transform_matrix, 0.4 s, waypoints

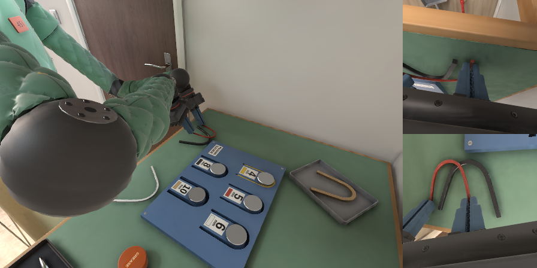R 612 -280 43, 41 -10 -91, -64 -74 -21, 3. L 689 -206 16, 26 -51 -82, 89 45 0, 3. Camera 402 -900 500, 31 75 -59, 92 -39 -1
right matrix: 0.648 -0.643 0.409 0.612 -0.668 -0.737 -0.100 -0.280 0.365 -0.208 -0.907 0.043; gripper: 0.003
left matrix: -0.371 0.891 0.262 0.689 0.729 0.454 -0.512 -0.206 -0.575 0.001 -0.818 0.016; gripper: 0.003

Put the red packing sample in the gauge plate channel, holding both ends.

right matrix: 0.646 -0.645 0.407 0.610 -0.669 -0.736 -0.105 -0.284 0.368 -0.204 -0.907 0.049; gripper: 0.000
left matrix: -0.373 0.891 0.260 0.688 0.732 0.455 -0.508 -0.209 -0.571 0.000 -0.821 0.030; gripper: 0.000
